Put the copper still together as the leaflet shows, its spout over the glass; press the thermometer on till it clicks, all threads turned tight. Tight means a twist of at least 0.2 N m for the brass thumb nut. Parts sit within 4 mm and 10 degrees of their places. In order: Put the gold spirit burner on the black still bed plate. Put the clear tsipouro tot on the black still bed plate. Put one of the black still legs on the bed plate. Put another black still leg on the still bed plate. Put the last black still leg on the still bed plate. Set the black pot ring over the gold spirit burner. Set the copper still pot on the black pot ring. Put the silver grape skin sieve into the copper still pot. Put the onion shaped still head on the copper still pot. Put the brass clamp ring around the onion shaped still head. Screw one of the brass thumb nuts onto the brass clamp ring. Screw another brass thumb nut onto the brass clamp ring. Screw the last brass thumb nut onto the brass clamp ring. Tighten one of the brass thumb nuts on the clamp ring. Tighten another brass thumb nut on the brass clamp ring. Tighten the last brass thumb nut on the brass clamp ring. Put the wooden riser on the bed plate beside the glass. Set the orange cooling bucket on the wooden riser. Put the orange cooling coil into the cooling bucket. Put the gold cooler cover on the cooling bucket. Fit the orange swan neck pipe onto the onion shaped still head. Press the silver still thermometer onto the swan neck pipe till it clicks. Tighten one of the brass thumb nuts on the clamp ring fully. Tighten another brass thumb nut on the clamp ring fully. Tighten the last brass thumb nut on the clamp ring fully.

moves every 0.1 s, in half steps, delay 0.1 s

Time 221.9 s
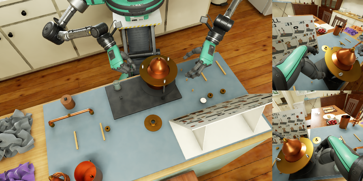C558 R487681389568574501495506400000t516542621i517552622m507544570r490541562l479539557e385678450 L549683390436577504496491600076t515497624i523406626m506404625r490460566l478461560e618649488

R461522431491482526500 L572548485501490468500t500487500i500511500m500512500
R467524445494484520500t500495501m500500502r500500501l500500501 L556536489501492474500t500493500i500511500m500512500
R484512476 L524516496t500496500i500510500m500510500
R496502496498500502500 Lt500498500i500505500m500505500
hold
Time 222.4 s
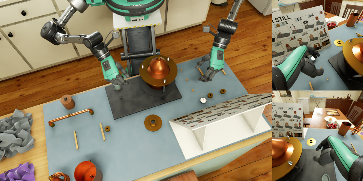C558 R480685378556583504506502400008t515530625i515564626m507543575r490540566l479539559e385675446 L563692387452587501488492599046t515483624i523423626m506423625r490460566l478461560e619648489

Lt502481496i499509498m500509497r500499498l501500498
Lt501500500i500502500m500501500r500499500l501500500
Lt500503500i501499500
L500500500i501496501r500500501l500500501
hold
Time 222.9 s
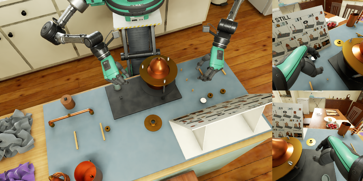C558 R480685378556583504505501400009t515530625i515564626m507543575r490541566l479539559e385675447 L563692387452588501488492599040t515480624i524426625m506425625r490459566l479461560e619648489

hold
hold
R494504490498498504500 L510504498500498496500
R486512478498494508500 L520512496502494490500
R477520460496488514500 L536524493502488484500
R467528443494484520500 L550534489502484478500
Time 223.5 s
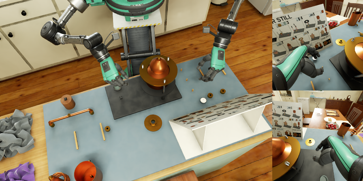C558 R478686376553585504507500400009t515530625i515564626m507543575r490541566l479539559e385675446 L565693387455589501486492599042t515482624i524425626m506424625r490460566l479461560e619649489

R461536431491482526500 L562542487505482472500
R459540425491480528500 L566544487505480470500
R457542425491478528500 L568546487505478468500
R455542425489478530500 L568546487505478468500
R455542425489480530500 L564544487505480470500
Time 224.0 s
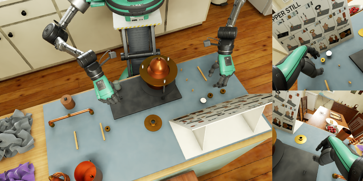C558 R467697357531595506525498403009t515530625i515564626m507543575r490541566l479539559e390673440 L582705384478598498467494594042t515482624i524425626m506424625r490460566l479461560e618651487

R457542425489480528500 L556540489505484474500
R461540429489480526500 L542528493502488480500
R465534439492482524500 L526516495500492486500
R473524455492488518500 L510508498500496494500
R483516472494492512500
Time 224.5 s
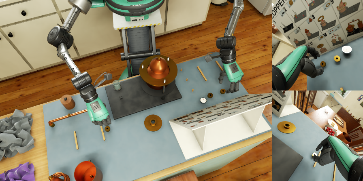C558 R455708338506600502544499410009t515530625i515564626m507543575r490541566l479539559e399671431 L597714381499600500454500589042t515482624i524425626m506424625r490460566l479461560e617655483

R492508488
hold
hold
L502510500
L502524502
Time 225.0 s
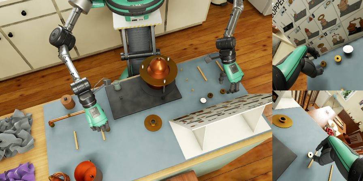C558 R453710334501600499547499412009t515530625i515564626m507543575r490541566l479539559e402671430 L597714381500600500453500588042t515482624i524425626m506424625r490460566l479461560e617655482

L500538502
L500544502
L500534502
L498518500498500498500
L500508500
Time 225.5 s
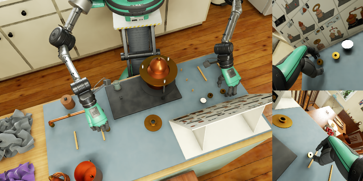C558 R453710334501600499547499412009t515530625i515564626m507543575r490541566l479539559e401671430 L597723382500600500453500588042t515482624i524425626m506424625r490460566l479461560e616658482

hold
hold
L500498500
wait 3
L498498500
hold
L500498500
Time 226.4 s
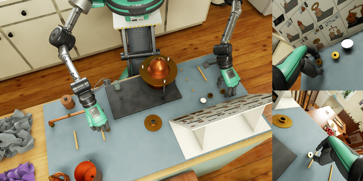C558 R453710334501600499547499412009t515530625i515564626m507543575r490541566l479539559e401671430 L597724381501600499453501588042t515482624i524425626m506424625r490460566l479461560e616658482

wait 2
Lt500495501i500506500m500505500
hold
Lt500495500i500506500m500505500
Lt500495500i500506500m500505500
Lt500495500i500506500m500505500
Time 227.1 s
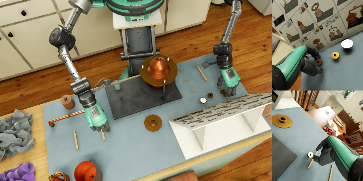C558 R453710334501600499547499412009t515530625i515564626m507543575r490541566l479539559e401671430 L597724381501600499453501588033t515477625i524430626m506429625r490460566l479461560e616658482

Li500506500m500505500
Lt500495500i500506500m500505500
Lt500495500i500502500m500505500
Lt500500499m500505500
Lt500497499i499504499m500501500
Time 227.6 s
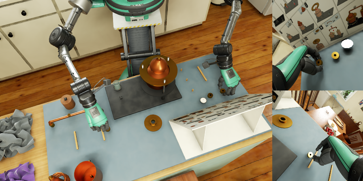C558 R453710334501600499547499412009t515530625i515564626m507543575r490541566l479539559e401671430 L597724381501600499453501588021t515472625i524437626m506436626r490460566l479461560e616658482

Lt501486496i499509497m500505497r500500498l500500498
Lt502475493i498513496m499509496r500500497
Lt503469488i497516494m499512494l501500497
Lr500500497
Lt504471489m500513494r500500497l501499497
